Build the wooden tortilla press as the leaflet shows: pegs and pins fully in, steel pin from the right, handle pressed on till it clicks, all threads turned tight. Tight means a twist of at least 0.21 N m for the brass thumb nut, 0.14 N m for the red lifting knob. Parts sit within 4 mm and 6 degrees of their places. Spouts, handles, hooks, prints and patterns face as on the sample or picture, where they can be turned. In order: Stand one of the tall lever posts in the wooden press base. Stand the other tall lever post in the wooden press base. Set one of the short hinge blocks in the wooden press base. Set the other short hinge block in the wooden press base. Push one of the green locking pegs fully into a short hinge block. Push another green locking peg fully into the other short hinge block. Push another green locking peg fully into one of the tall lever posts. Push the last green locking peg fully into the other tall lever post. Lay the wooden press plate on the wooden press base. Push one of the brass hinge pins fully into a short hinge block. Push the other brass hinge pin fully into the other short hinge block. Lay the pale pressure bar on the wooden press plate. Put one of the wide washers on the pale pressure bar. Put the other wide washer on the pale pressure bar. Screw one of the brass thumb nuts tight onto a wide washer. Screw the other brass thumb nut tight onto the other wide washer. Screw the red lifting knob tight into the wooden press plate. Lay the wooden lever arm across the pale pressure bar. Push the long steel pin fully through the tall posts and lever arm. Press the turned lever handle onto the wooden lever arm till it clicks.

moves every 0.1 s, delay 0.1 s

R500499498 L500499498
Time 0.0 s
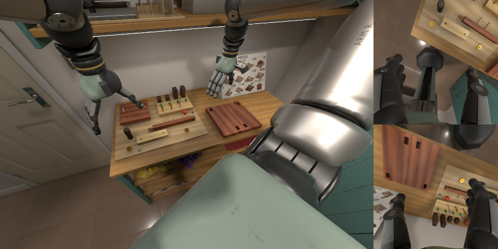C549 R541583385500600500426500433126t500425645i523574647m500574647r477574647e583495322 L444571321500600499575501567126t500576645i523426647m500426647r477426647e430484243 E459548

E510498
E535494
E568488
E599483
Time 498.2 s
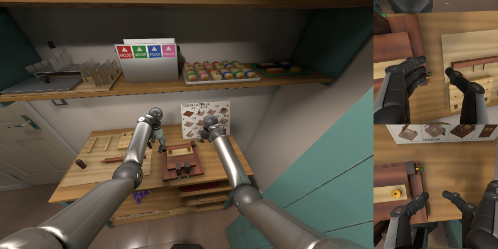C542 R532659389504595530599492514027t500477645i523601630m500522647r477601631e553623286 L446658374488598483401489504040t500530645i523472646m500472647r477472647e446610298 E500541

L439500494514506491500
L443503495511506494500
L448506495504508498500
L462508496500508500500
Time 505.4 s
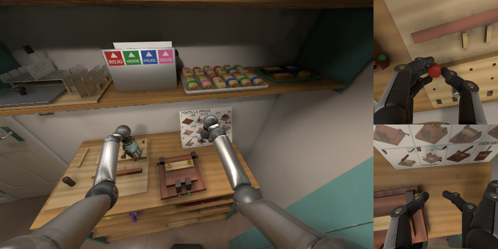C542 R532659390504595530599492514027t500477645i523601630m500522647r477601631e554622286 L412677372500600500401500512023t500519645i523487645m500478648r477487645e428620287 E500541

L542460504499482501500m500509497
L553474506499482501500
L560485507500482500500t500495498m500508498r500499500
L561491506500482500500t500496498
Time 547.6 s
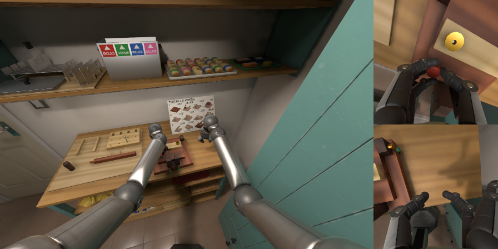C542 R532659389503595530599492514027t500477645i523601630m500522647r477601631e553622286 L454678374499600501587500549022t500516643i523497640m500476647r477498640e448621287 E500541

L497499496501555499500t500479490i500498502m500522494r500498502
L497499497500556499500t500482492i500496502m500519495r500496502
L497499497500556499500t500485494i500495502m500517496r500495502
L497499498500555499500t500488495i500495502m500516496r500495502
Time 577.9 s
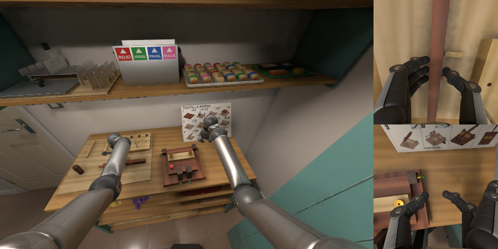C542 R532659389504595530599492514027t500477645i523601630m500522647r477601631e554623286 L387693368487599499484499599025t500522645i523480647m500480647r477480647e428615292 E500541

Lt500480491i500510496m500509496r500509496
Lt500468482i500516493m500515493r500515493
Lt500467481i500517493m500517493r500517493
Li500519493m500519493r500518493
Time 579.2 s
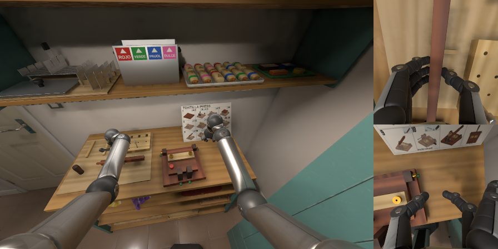C542 R539651385507594533599490506027t500477645i523601630m500522647r477601631e558626282 L387681368487599499484499599018t500518643i523482646m500482646r477482646e425617290 E500541

R520476486503507499500 L506450502497502497500e478484508
R513486491501505499500 L515452505495505494500
R507494496 L532461508494511492500
L548473508494516491500e512492512
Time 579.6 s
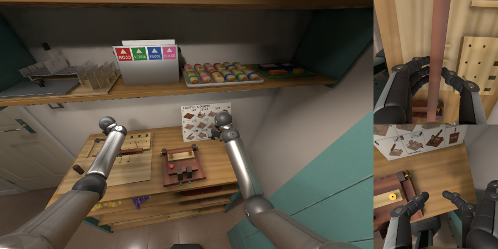C542 R547641379512592537599489495027t500477645i523601630m500522647r477601631e563628280 L391661370490599496488503599018t500518643i523482646m500482646r477482646e415612291 E500541

R502499499 L560485507496521492500e524505505
R501498498501500500500 L564491505499524494500e531511500
R501498498 L565495504502528497500
L566496503505531499500
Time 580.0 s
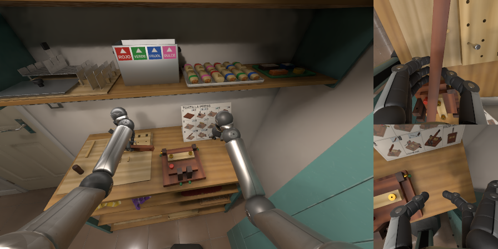C542 R548640379512592537599489494027t500477645i523601630m500522647r477601631e564627279 L414654373499600491518509598018t500518643i523482646m500482646r477482646e423613292 E500541

L565499501506532501500
L566500501506533502500
L565501500505531502500
L566502498504530501500
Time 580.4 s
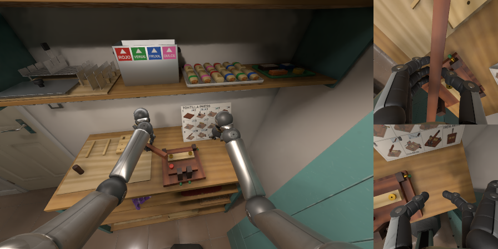C542 R548641379512592537599489494027t500477645i523601630m500522647r477601631e564628280 L442654375495600500561503579018t500518643i523482646m500482646r477482646e434618290 E500541

L565503497504527500500
L565504497504526500500
L562508495504525500500t500469484i500520492m500519492r500519493
L557510495504524501500
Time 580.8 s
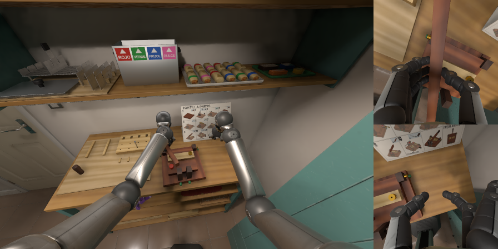C542 R548641379512592537599489494027t500477645i523601630m500522647r477601631e564628280 L470656375495600508588500547018t500518643i523482646m500482646r477482646e447620288 E500541

L541510496503519501500
L523508499502512500500
L509504499501505500500
L502501499
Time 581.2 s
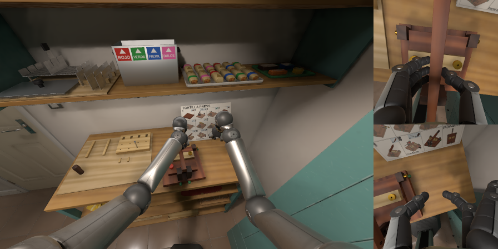C542 R548641379512592537599489494027t500477645i523601630m500522647r477601631e563628280 L489660374497599513598500521018t500518644i523483646m500482646r477482646e456620286 E500541

L498499499500500499500
hold
hold
hold
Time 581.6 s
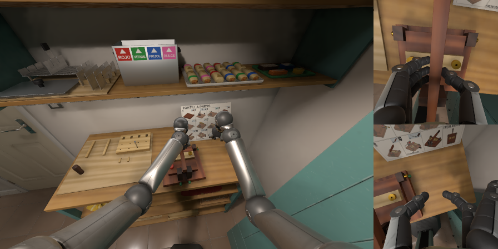C542 R548641379512592537599489494027t500477645i523601630m500522647r477601631e564627280 L490661374497599513598500519018t500518644i523483646m500482646r477482646e457621286 E500541

hold
hold
R498499499 L498499499
hold
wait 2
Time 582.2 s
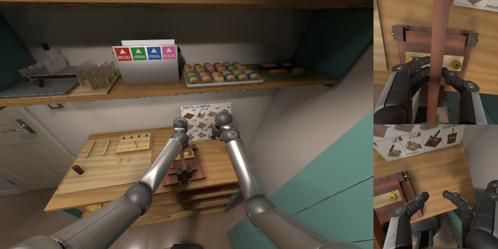C542 R548641379512592537599489494027t500477645i523601630m500522647r477601631e563627280 L490661374497599513598500520018t500518644i523483646m500482646r477482646e457621286 E500541

L498499500500500501500
L498501502500499502500
L498502503
L498501503500499501500
L498500501500499501500
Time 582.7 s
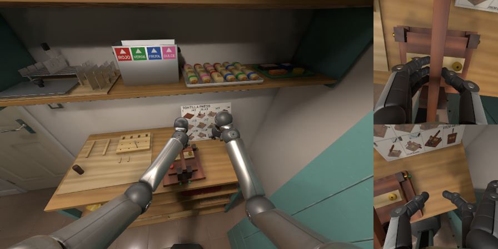C542 R548641379512592537599489494027t500477645i523601630m500522647r477601631e563627280 L489662375496599513598502520018t500518644i523483646m500482646r477482646e457620287 E500541

hold
hold
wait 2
L500499498
L500500498
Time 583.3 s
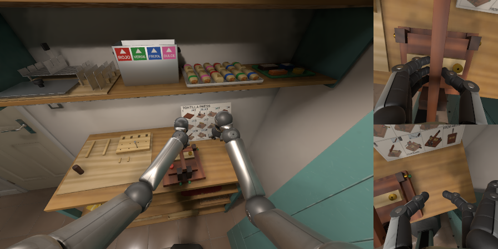C542 R548641379512592537599489494027t500477645i523601630m500522647r477601631e563627280 L489662376494599513598503521018t500518644i523483646m500482646r477482646e457619287 E500541

L500502498500500501500
L500504498
L499505499
hold
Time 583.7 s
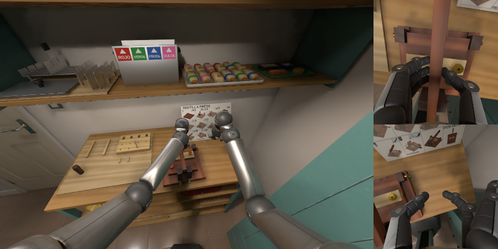C542 R548641379512592537599489494027t500477645i523601630m500522647r477601631e563627280 L489664376493599513598504521018t500518644i523483646m500482646r477482646e457619287 E500541

hold
hold
L500505498
L500510498
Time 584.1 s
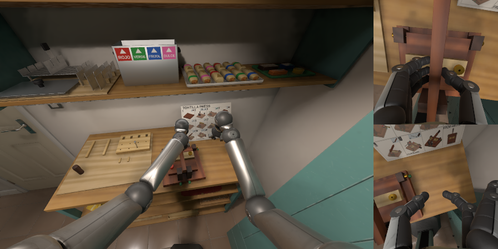C542 R548641379512592537599489494027t500477645i523601630m500522647r477601631e563627280 L489665376494599513598504521018t500518644i523483646m500482646r477482646e457619287 E500541

L500513499
L500511500501500500500
L499507499
hold
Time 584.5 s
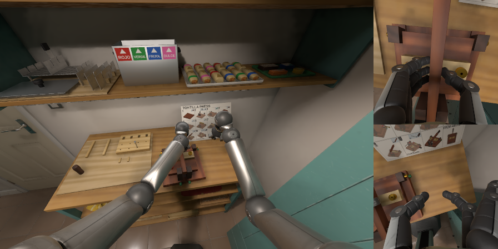C542 R548641379512592537599489494027t500477645i523601630m500522647r477601631e563627280 L489670376493599513598504521018t500518644i523483646m500482646r477482646e458620286 E500541

L499498498
hold
hold
L499500499
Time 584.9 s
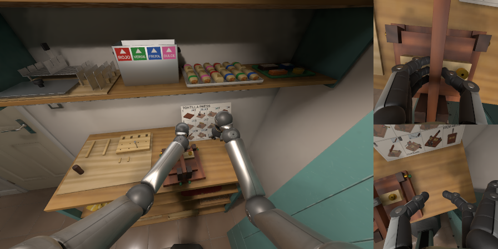C542 R548641379512592537599489494027t500477645i523601630m500522647r477601631e563627280 L489671376493599513598504521018t500518644i523483646m500482646r477482646e458620286 E500541

L499502499t500470484i500520491m500520491r500519492
L499503499
L499504499
L499504499
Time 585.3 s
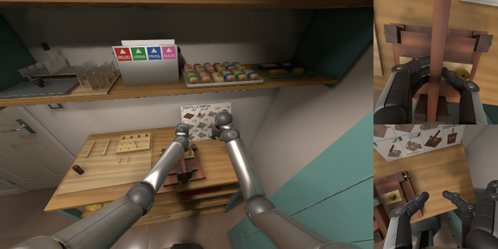C542 R548641379512592537599489494027t500477645i523601630m500522647r477601631e563627280 L489672376493599513598504521018t500518644i523483646m500483646r477482646e458620286 E500541

L499503498
L499498498
hold
hold
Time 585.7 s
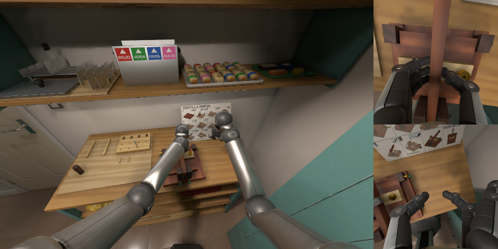C542 R548641379512592537599489494027t500477645i523601630m500522647r477601631e563627280 L489673376493599513598504521018t500518644i523483646m500483646r477483646e458620286 E500541

hold
hold
hold
hold
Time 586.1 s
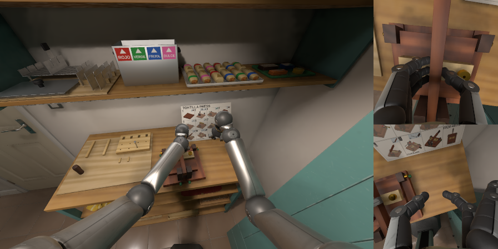C542 R548641379512592537599489494027t500477645i523601630m500522647r477601631e563627280 L489673376493599513598504521018t500518644i523483646m500483646r477483646e458620285 E500541

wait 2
Lt500471486i500519492m500518493
L499499499t500486495i500509497m500509497r500509497
Lt500500499i500500501m500501500r500500501
Lt500500499i500499500m500499500r500499500
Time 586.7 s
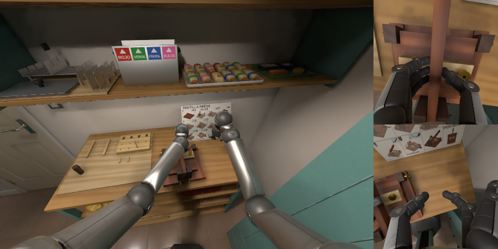C542 R548641379512592537599489494027t500477645i523601630m500522647r477601631e563627280 L489673376493599513598504521018t500518644i523483646m500483646r477483646e458620285 E500541

Lt500500499
Li500499499m500499499r500499499
Lt500499500
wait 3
Lm500501500
Li500501500
hold
hold
R496499503500491500500 L500494498t500501499i500498500m500498500r500498500
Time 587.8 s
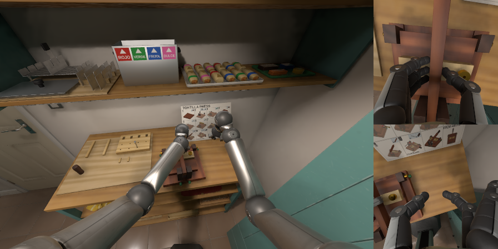C542 R548641379512592537599489494027t500477645i523601630m500522647r477601631e563627280 L489673376493599513598504521023t500520644i523480646m500480646r477480646e458620286 E500541

R491498508500480499500 L499488498t500506500i500494500m500493500r500494500
R485499510500472496500 L498479499t500509500i500493500m500491500
R480500510500466492500 L496472498501500500500t500507501m500494501r500495501
R477501510500463490500 L489471492503501499500m500498501
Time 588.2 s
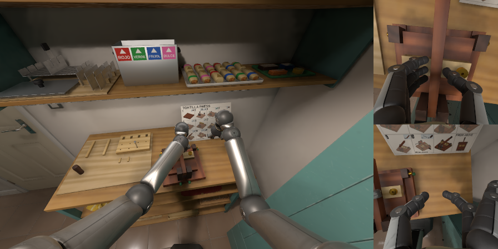C542 R544641382505592539597487520027t500477645i523601630m500522647r477601631e558627280 L488669376493599513598504521032t500525644i523476646m500475646r477476646e457620286 E500541

R477502510501463490500 L478476484505503499500
R477502510501463490500 L465484474508505499500
R476501509502463491500 L456490468510506500500
R476502508504464492500 L452495465511506500500
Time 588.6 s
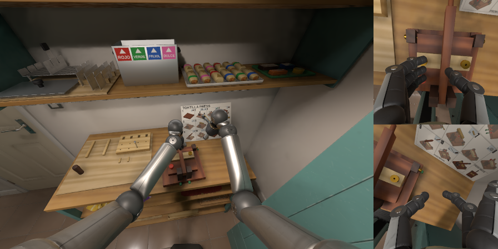C542 R534642387497592540569473567027t500477645i523601630m500522647r477601631e550625283 L480658370495598522598501517038t500528644i523473646m500473647r477473647e446627279 E500541

R478502507507465494500 L451496465511506500500
R480503506510465496500 L452496464510506500500
R480504506512466498500e493497502 L453496465510506500500
R480505505515467500500e499499500 L455497466511506500500
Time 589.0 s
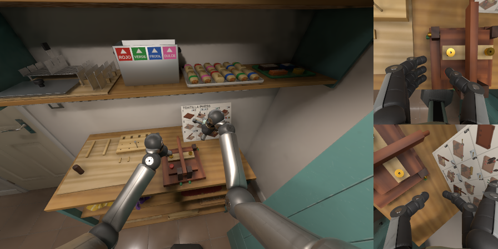C542 R525643391483589543523461589027t500477645i523601630m500522647r477601631e546623285 L460656355498593538600499508038t500528644i523473646m500473647r477473647e430637258 E500541

R480505504517469501500 L460497470510505501500
R481506502519471501500 L470497477507504501500
R481506502521473501500 L480498485505502501500
R481507502523475500500 L491500493
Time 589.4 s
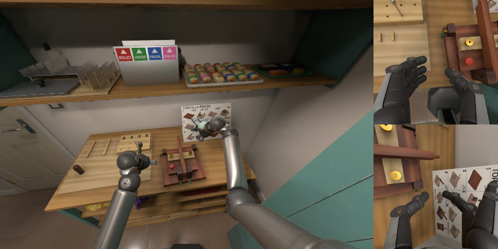C542 R515646394461577551482439577027t500477645i523601630m500522647r477601631e547624284 L442655343502586550600498500038t500528644i523473646m500473647r477473647e436642234 E500541

R480507501523478497500
R479507499523481494500
R478507498522483492500
R478507497520486488500
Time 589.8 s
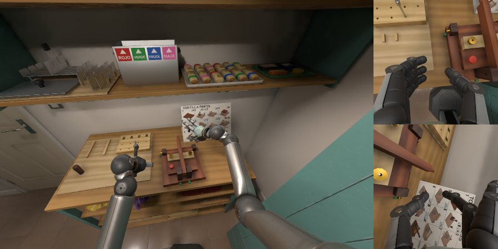C542 R505648395446561558457420543027t500477645i523601630m500522647r477601631e555628279 L440655342501585552600499500038t500528644i523473646m500473647r477473647e438642230 E500541

R479506497519489484500
R479506496517490481500
R479506495514491478500
R478506494512492475500
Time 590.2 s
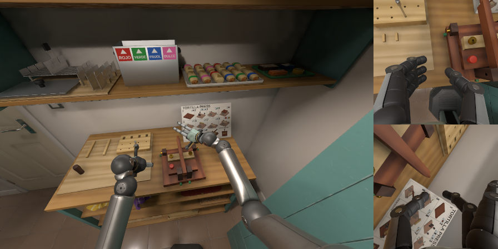C542 R496652394447556564434425511027t500477645i523601630m500522647r477601631e560630276 L440655342501585552600499500038t500528644i523473646m500473647r477473647e438642230 E500541

R478507494510493473500
R478507494509493473500
R478507493509493473500
R478507493508493474500
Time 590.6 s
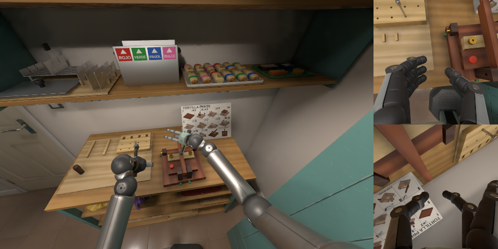C542 R487655392463563568411456492027t500477645i523601630m500522647r477601631e562627281 L440655342501585552600499500038t500528644i523473646m500473647r477473647e438642230 E500541

R480507493507493476500
R485504496506493483500
R491502498505493490500
R497500499
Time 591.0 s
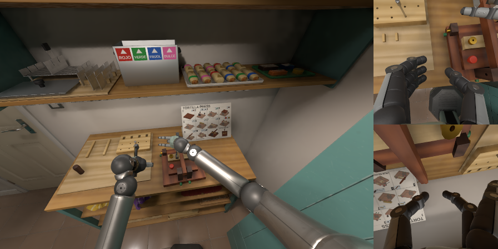C542 R479658390477565572403489479027t500477645i523601630m500522647r477601631e561621289 L440655342501585552600499500038t500528644i523473646m500473647r477473647e438642230 E500541

R500499499501498499500
R501498499500499500500
hold
hold
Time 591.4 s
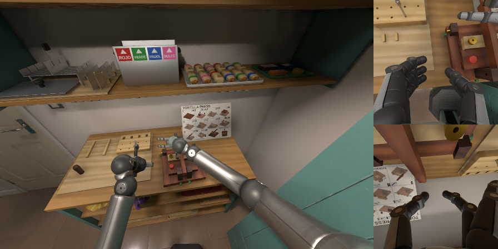C542 R477658390476564573404494474027t500477645i523601630m500522647r477601631e561620291 L440655342501585552600499500038t500528644i523473646m500473647r477473647e438642230 E500541

hold
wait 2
L502499499
hold
hold
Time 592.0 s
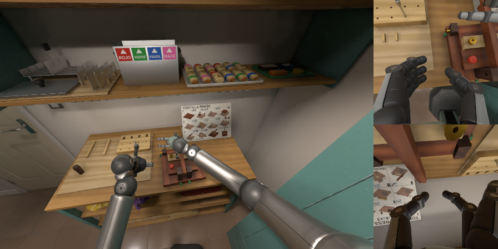C542 R478658390476564573404493474027t500477645i523601630m500522647r477601631e561620290 L440655342501585552600499500038t500528644i523473646m500473647r477473647e438642230 E500541

hold
B500503500
B500510500
B501522500
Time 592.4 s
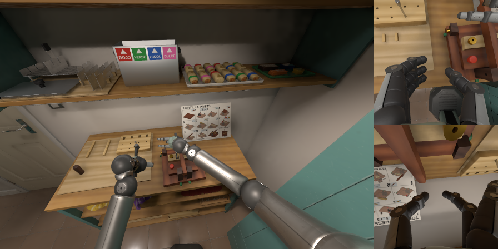C542 R477658390476564573404493474027t500477645i523601630m500522647r477601631e561620290 L440655342501585552600499500038t500528644i523473646m500473647r477473647e437642230 E500541

B502534500
B502544500
B502551501
B502557501
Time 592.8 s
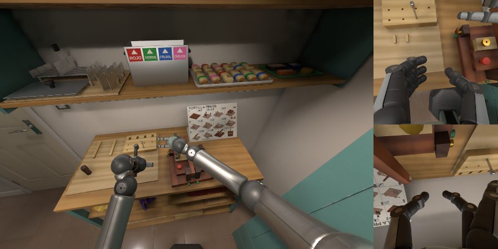C542 R477658390476564573404493474027t500477645i523601630m500522647r477601631e563620290 L439655342501585552600499500038t500528644i523473646m500473647r477473647e440642230 E500541

B502561501
B503563500
B503562500
B503560500
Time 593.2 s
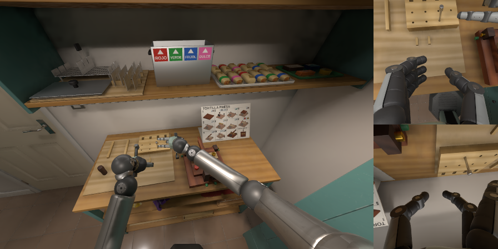C542 R478658390476564573404493474027t500477645i523601630m500522647r477601631e565620291 L440655342501585552600499500038t500528644i523473646m500473647r477473647e441642230 E500541

L501499499 B502555501
B502548501
B501539501
B501529500
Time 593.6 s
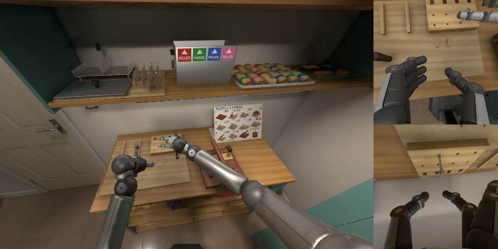C542 R478658390476564573404494475027t500477645i523601630m500522647r477601631e565620290 L441655342501585552600499500038t500528644i523473646m500473647r477473647e441642230 E500541

B501518500
hold
hold
hold
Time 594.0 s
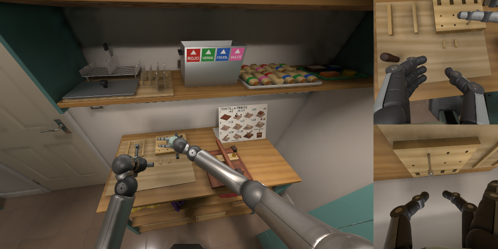C542 R479658390476564573404493475027t500477645i523601630m500522647r477601631e563620290 L441655342501585552600499500038t500528644i523473646m500473647r477473647e438642230 E500541

hold
hold
hold
hold
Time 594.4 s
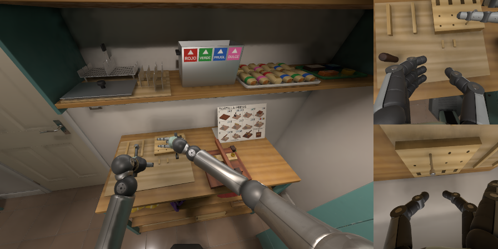C542 R477658390476564573404493474027t500477645i523601630m500522647r477601631e561620290 L440655342501585552600499500038t500528644i523473646m500473647r477473647e437642230 E500541

hold
hold
hold
R501504501
